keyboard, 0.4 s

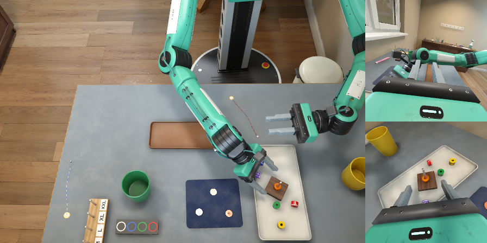R 236 967 314, 66 64 -40, -52 1 -85, 80. L 227 805 426, -100 0 -6, -6 0 100, 32. Base. Camera 1016, -4 87 48, 100 4 0

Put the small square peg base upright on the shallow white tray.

R> a21 r21 w12 z3
